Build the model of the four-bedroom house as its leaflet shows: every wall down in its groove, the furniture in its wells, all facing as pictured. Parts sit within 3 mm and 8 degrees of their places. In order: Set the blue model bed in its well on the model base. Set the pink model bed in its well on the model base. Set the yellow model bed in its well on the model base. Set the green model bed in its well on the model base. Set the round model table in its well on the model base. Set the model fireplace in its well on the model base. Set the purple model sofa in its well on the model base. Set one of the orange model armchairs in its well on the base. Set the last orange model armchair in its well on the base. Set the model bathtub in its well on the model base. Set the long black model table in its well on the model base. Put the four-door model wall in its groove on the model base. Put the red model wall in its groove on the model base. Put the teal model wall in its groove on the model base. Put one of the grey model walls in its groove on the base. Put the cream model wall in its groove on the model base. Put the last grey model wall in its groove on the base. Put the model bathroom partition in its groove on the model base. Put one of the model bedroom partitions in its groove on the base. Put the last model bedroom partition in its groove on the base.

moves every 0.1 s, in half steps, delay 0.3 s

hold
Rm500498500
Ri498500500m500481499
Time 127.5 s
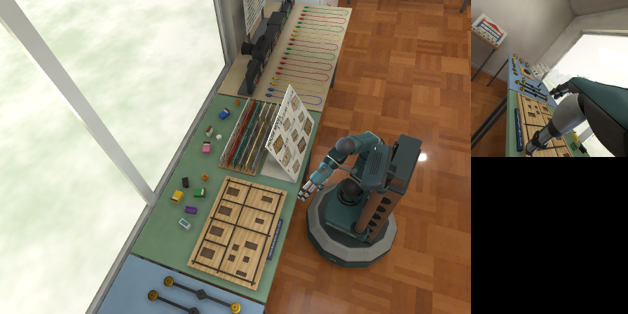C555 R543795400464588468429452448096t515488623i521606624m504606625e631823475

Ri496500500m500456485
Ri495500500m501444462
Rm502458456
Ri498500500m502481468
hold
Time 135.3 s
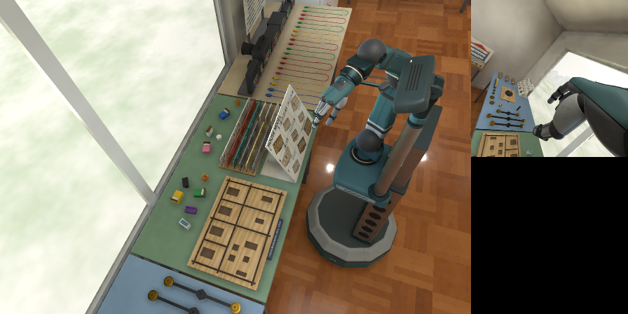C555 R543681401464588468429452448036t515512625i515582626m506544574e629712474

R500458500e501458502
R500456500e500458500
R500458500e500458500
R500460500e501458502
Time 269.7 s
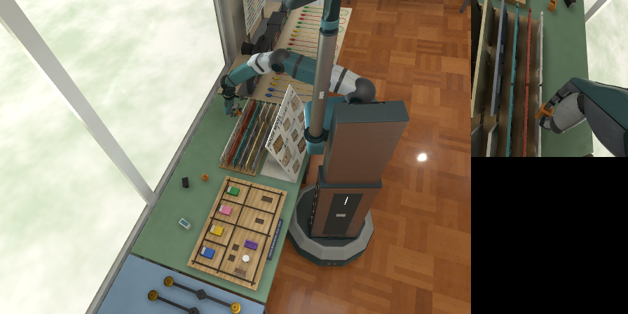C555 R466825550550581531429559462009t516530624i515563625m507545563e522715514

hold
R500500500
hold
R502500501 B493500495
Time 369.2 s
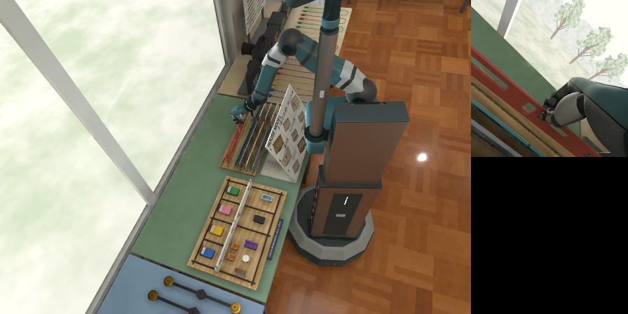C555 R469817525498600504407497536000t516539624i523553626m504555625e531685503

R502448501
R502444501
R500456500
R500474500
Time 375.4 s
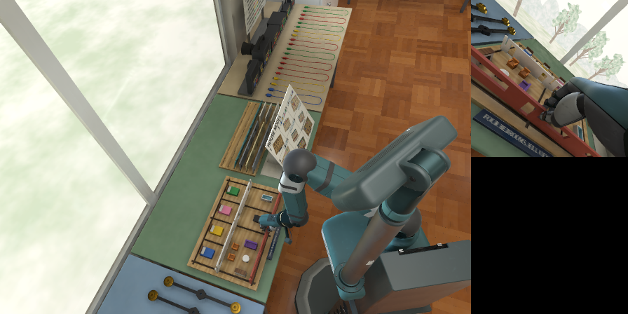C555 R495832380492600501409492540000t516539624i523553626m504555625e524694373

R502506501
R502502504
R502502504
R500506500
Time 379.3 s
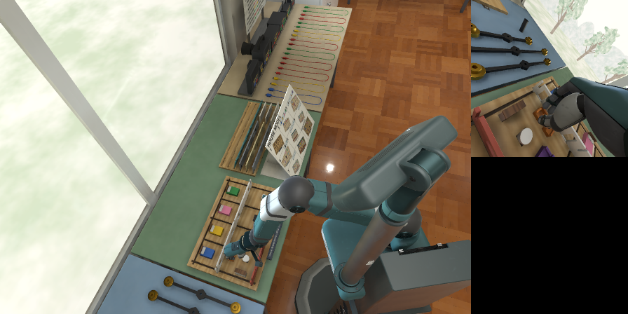C555 R458829348502600504400502501015t515532625i521561625m504561625e519693350

R465500464501492498500
R482500481
hold
hold
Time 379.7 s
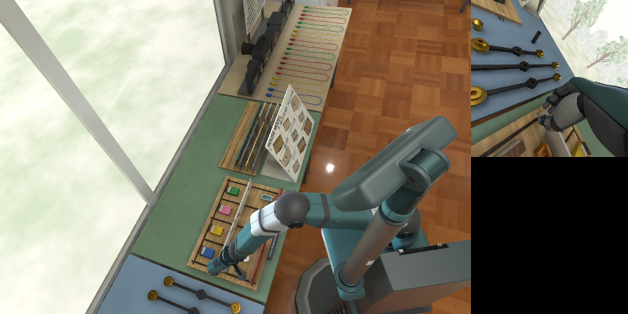C555 R444829336506600506401506489015t515532625i521561625m504561625e516699341

hold
R501500498 B502500499
B507500495
B516500491
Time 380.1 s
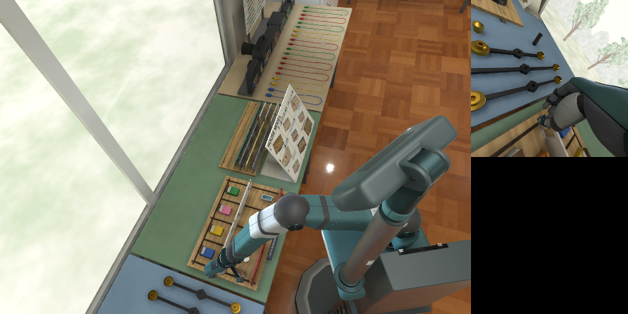C555 R442829334506600506401506488015t515532625i521561625m504561625e515701340

B525500486
B533499481
B540499476
B547499473
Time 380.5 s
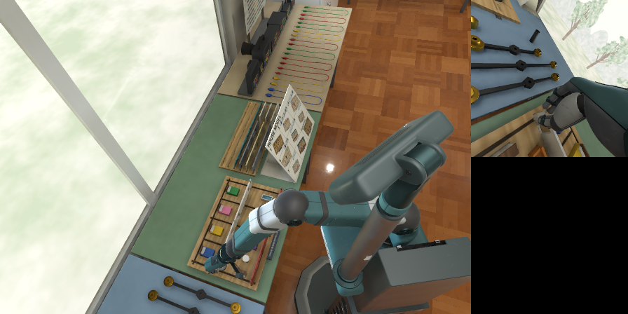C555 R442829341506600506401506489015t515532625i521561625m504561625e515701344

R501500503 B554499471
B559498467
B564498464
R502498501 B567498463
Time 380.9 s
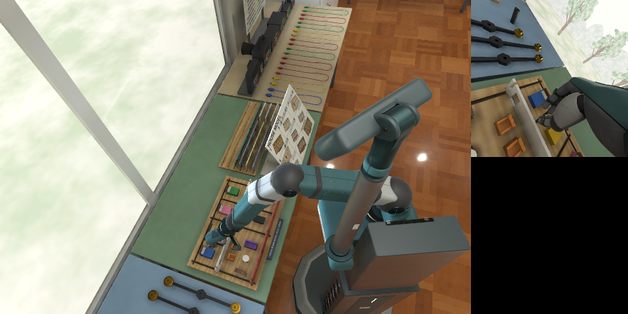C555 R442829370506600506400506497015t515532625i521561625m504561625e515701366

B569497462
B572497460
B572497461
B572497462
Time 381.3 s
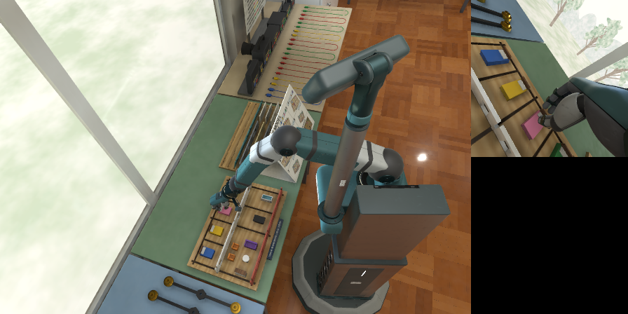C555 R445829414507600505400506507015t515532625i521561625m504561625e518701401

B569497463
B567498465
B563498466
B558498467
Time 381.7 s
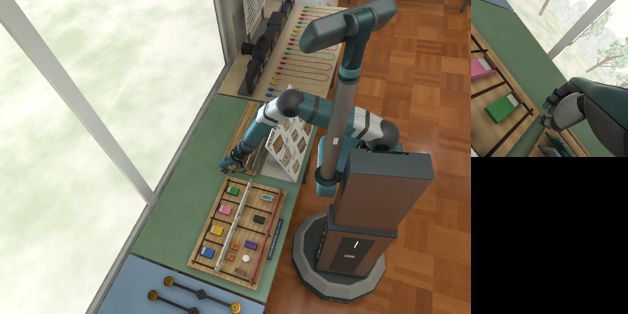C555 R455829463507600504402506519015t515532625i521561625m504561625e525701441

B552498471
B546499476
B539499480
B532499482
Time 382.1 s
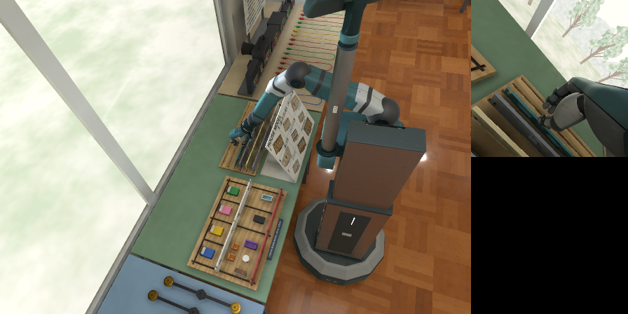C555 R468829503508600503405506529015t515532625i521561625m504561625e536701475

R500500498 B524499487
B515499493
hold
hold
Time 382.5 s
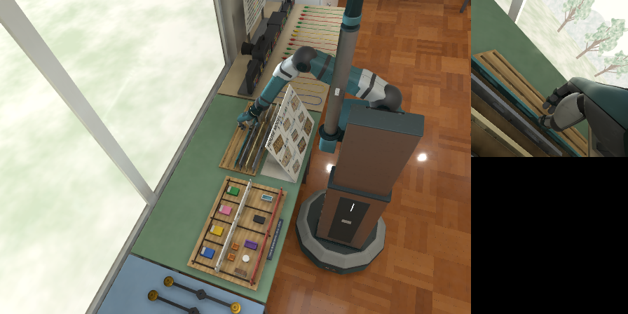C555 R478829526508600503407506535015t515532625i521561625m504561625e544701496

hold
hold
hold
hold
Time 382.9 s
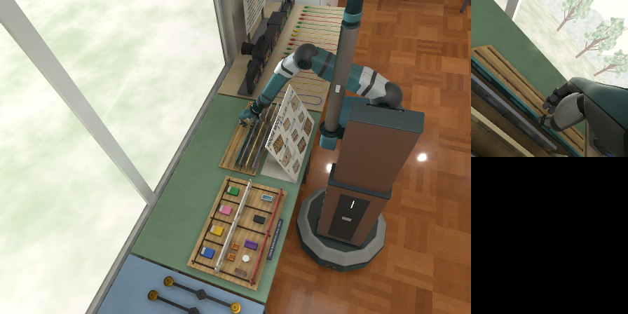C555 R479829528508600503407506535015t515532625i521561625m504561625e546701500

hold
R501510506 B500500500
R502520512
R502516510
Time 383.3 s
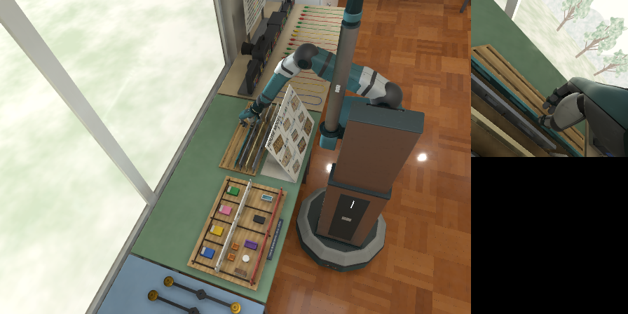C555 R479829529508600503407506536015t515532625i521561625m504561625e546701500

hold
hold
hold
R500500500
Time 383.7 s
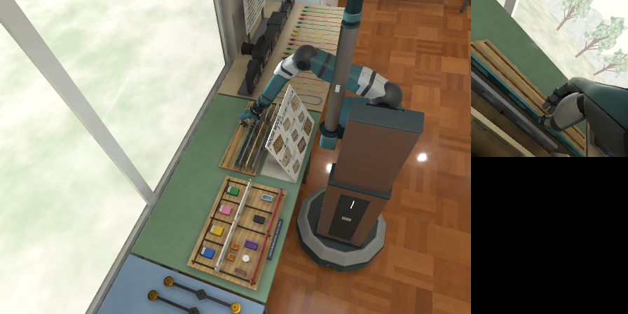C555 R479832531508600503407506536015t515532625i521561625m504561625e546703501

hold
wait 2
R500512498
R498524498
R496526499
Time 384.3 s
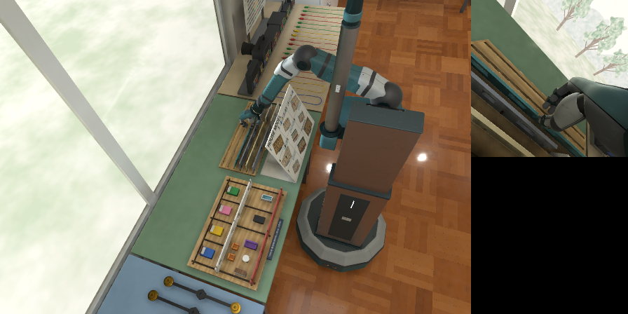C555 R479832530508600503407506536015t515532625i521561625m504561625e546703501

R493520503
R491514503
R489510504
R489508504
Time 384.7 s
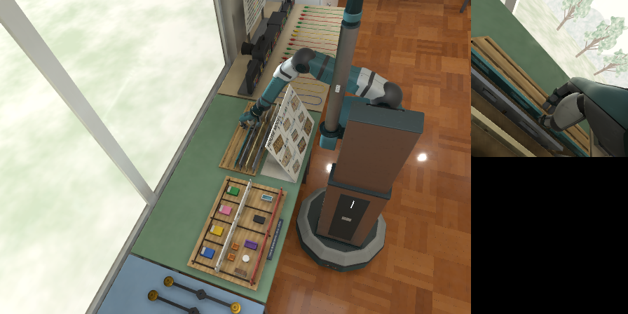C555 R479836530508600503407506536015t515532625i521561625m504561625e545707501

R489508504
hold
hold
hold
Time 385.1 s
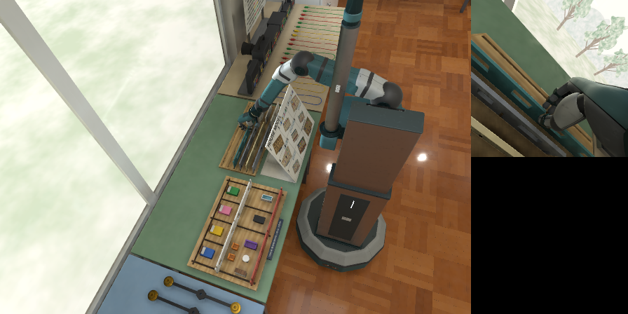C555 R476839531508600503407506536015t515532625i521561625m504561625e544710502

Rt500506500i500495500m500495500
R500500500
Rt500506500i500494500m500495500
Rt500506500i500494500m500495500
Rt500504500i500494500m500495500
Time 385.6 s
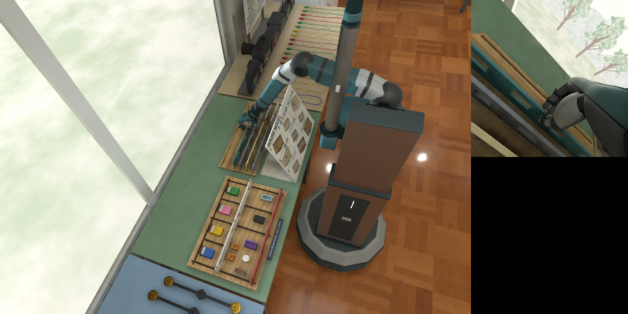C555 R476839532508600503407506536013t515533625i521561626m504560625e544711502

Rt500505498i499497499m500499499
Rt501514494i499492496m500497497
Rt503523490i498488494m500495496
Rt503524489i499486493m500493496
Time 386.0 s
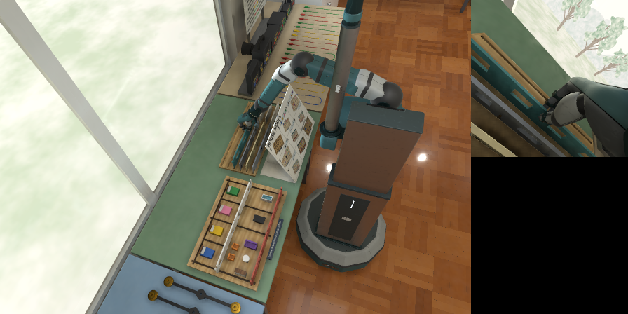C555 R476839532508600503407506536003t515537626i522555626m504555626e544711502

Rt503523490i499485493
Rm501492497
Rt503522491
hold
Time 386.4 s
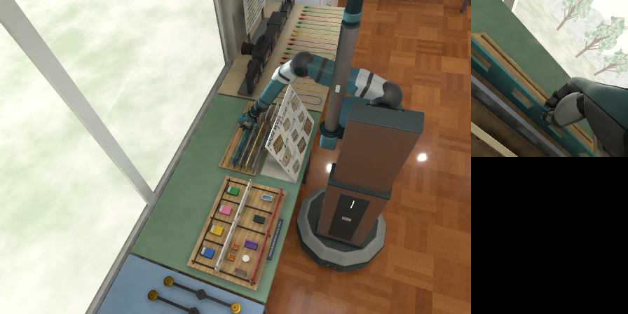C555 R476839531508600503407506536000t515540624i521554625m504555625e544711502

Rt504522491i498488495
hold
Rt504522491
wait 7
R500478500
R500454500
R502438500
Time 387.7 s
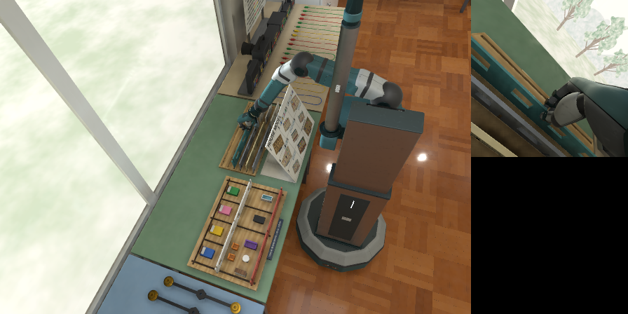C555 R476839532508600503407506536000t515540624i522554625m504555625e544711502

R502430498
R500420500
R500414500
R502418500
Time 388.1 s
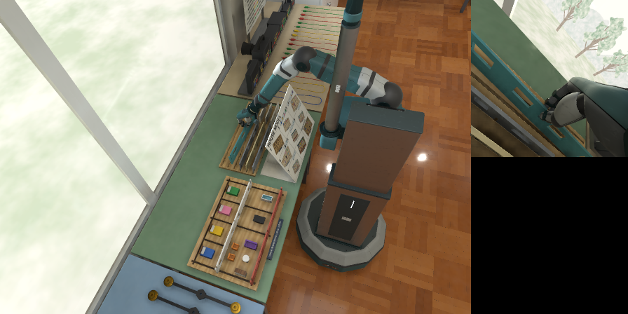C555 R476830531508600503407506536000t516540624i522555625m504554625e545705501

R502426500
R500444500
R500462500
R500480500
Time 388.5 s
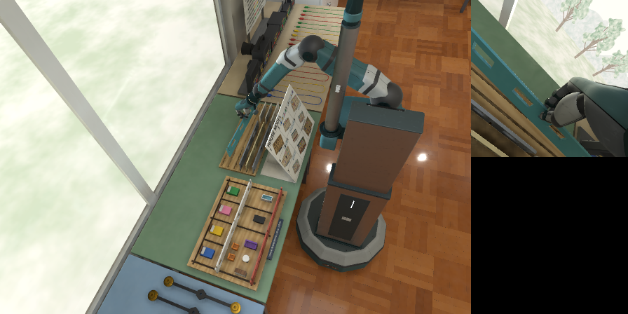C555 R476812531507600503407506536000t516540624i522555625m504554625e550691499

hold
hold
hold
B498500501
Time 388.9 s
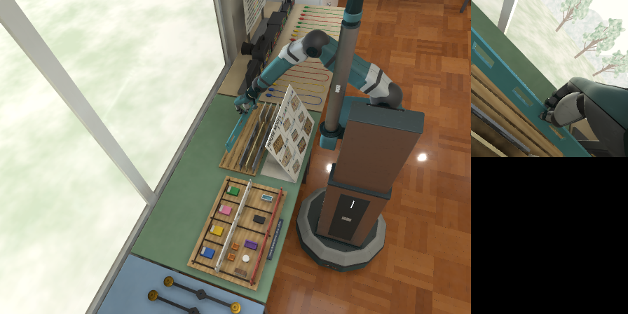C555 R476805531508600503407506536000t516540624i522555625m504554625e553686497

B493500502
B485500505
B477500507
B469500509
B462500512
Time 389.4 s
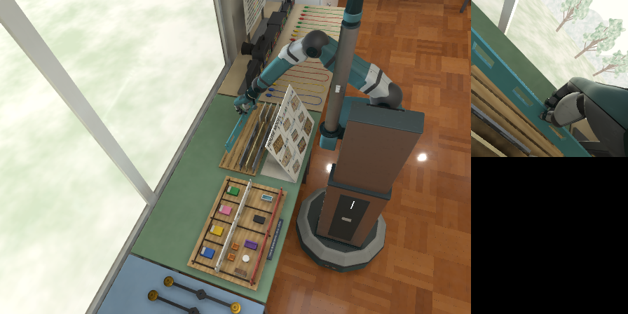C555 R475805530508600503407506536000t516540624i522555625m504554625e553686496

B455499514
B449499517
B443499517
B438499519
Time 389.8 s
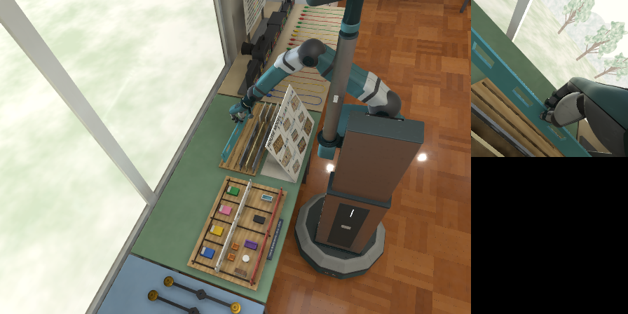C555 R469805515508600503406506533000t516540624i522555625m504554625e547686483

B435499521
R500498498 B432499523
B429499523
B428498524
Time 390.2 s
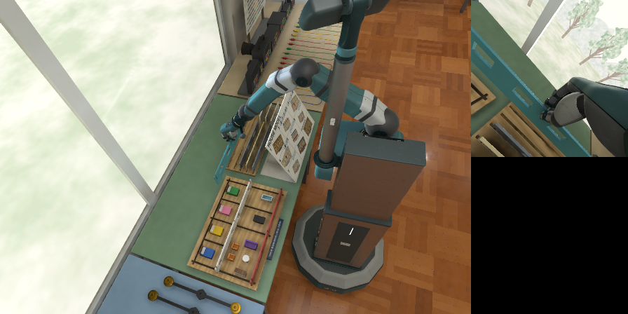C555 R457805484508600504404506528000t516540624i522555625m504554625e537686457

B427498524
B429498522
B430499521
B432499522
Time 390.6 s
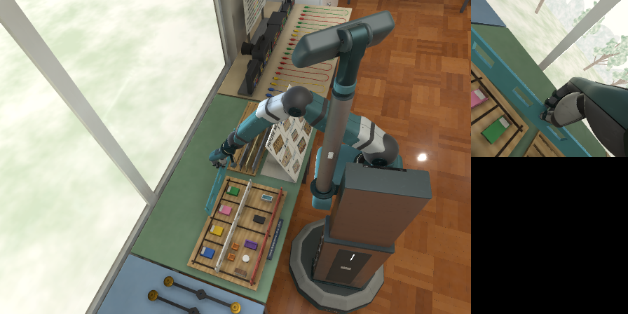C555 R445805445507600504402506521000t516540624i522555625m504554625e527686423

R500500500 B436499522
B440499521
B444499518
B450499516
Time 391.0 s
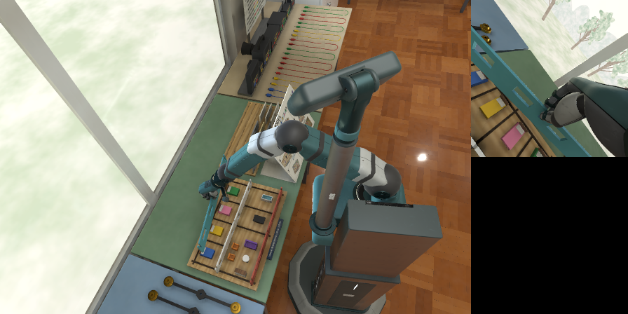C555 R436805405507600505401506514000t516540624i522555625m504554625e519686389

R502498501 B457499514
B464499511
B471499508
B479500506
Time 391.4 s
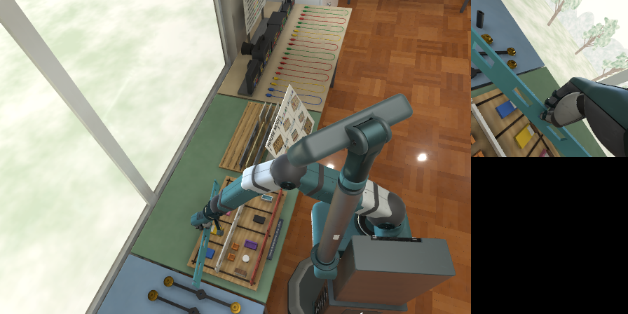C555 R431806372507600505401506509000t516540624i522555625m504554625e515686361

B487500504
hold
hold
hold
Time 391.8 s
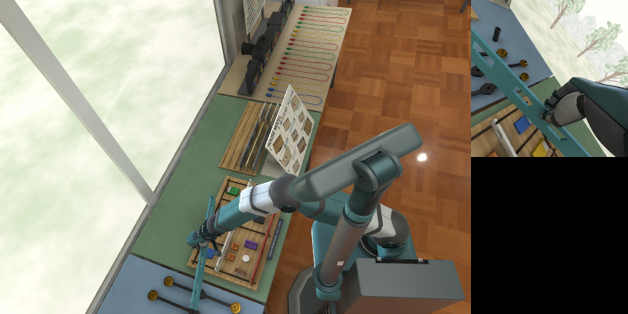C555 R429805355507600506400506506000t516540624i522555625m504554625e513686346

hold
hold
R501498530501504503500 B500500500
R500496563502510505500
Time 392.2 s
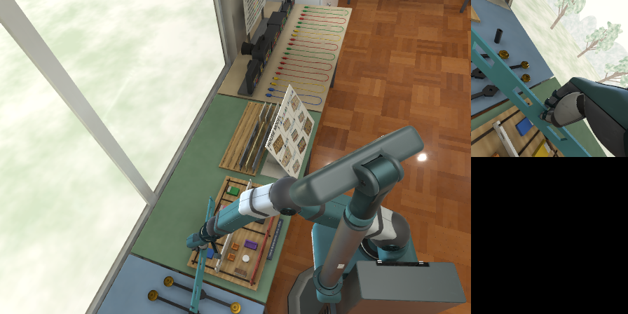C555 R428805354506600505400506506000t516540624i522555625m504554625e513686345

R500498594504514506500
R500502616505516507500
R503522629504518509500
R504544630506518510500
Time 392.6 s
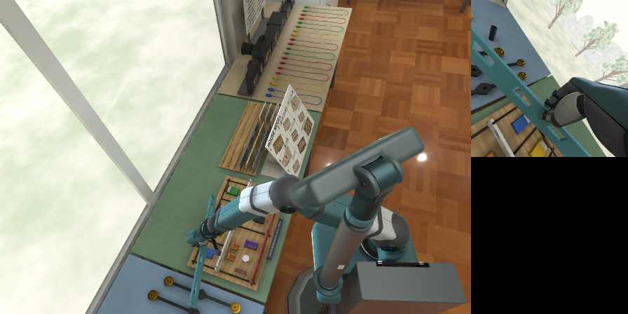C555 R428805360505600506401504509000t516540624i522555625m504554625e513686347

R508564623506516510500
R508576609507514508500
R509580585505510507500
R507578557504506504500
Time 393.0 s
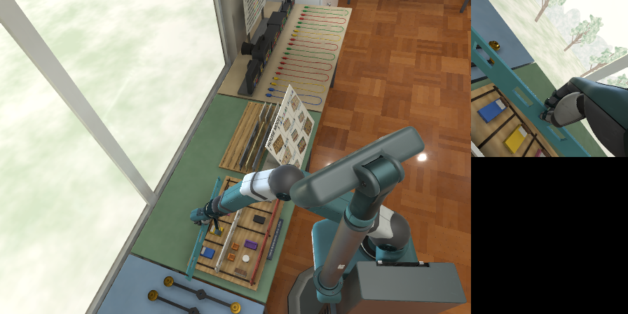C555 R428810385500600509402498522000t516540624i522555626m504554625e513692359

R504564529503502504500
R502546510
R502524501
hold
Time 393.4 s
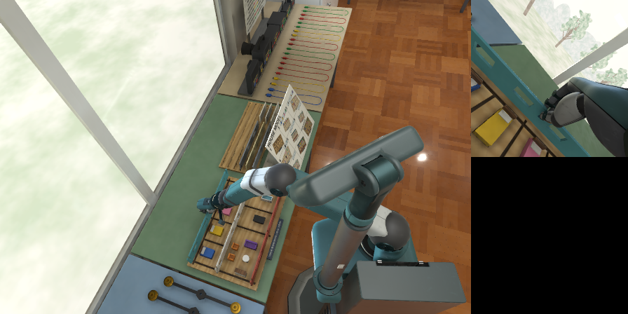C555 R430826403497599513405493529000t516540624i522555626m504554625e510707369

hold
R502498501500500500500
hold
hold
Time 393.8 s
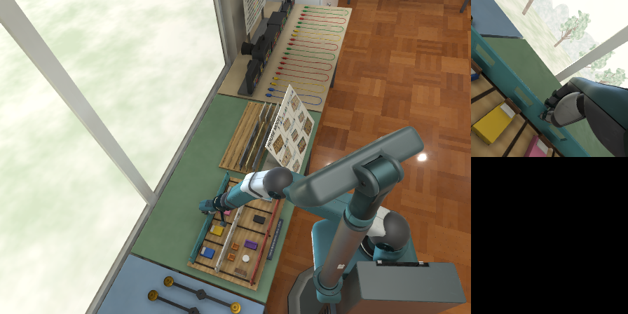C555 R430833405496599513405492530000t516540624i522555626m504554625e509712370

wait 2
R500500500
R500502500500498500500
R500506500
R500506500
R500506500500500500500
R500506500
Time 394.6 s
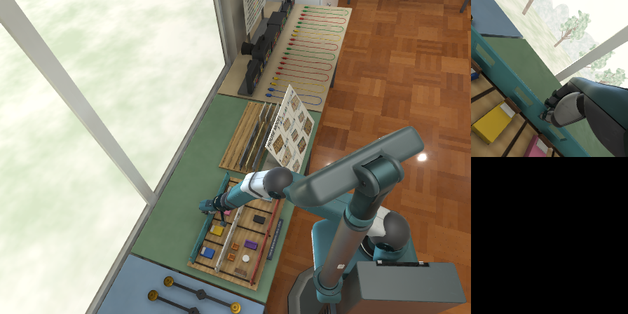C555 R430833405496599514405492529000t516540624i522555626m504554625e509713370

R500508500
R501506498
R500504496
hold
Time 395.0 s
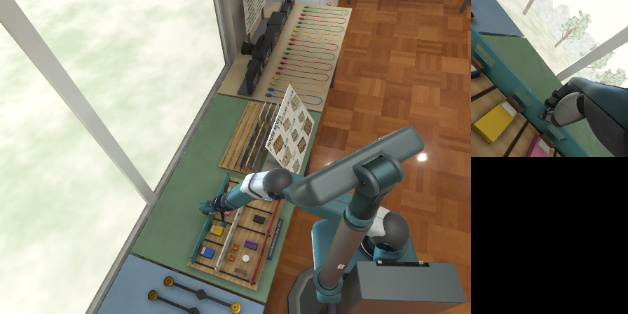C555 R430835405496599514405492529000t516540624i522555626m504554625e509714370

R500506500
R501510503
R504510502
R502506501
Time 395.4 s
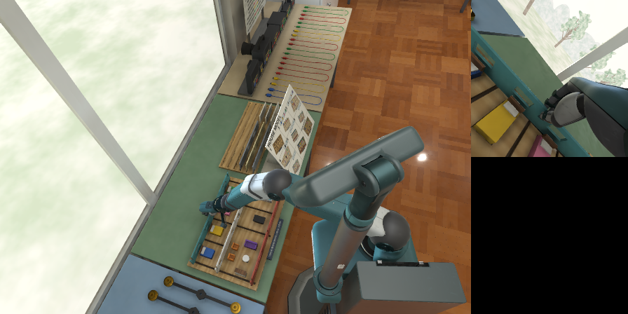C555 R429836404496599514405492529000t516540624i522555626m504554625e508715370

R502504501
R502504501
hold
hold
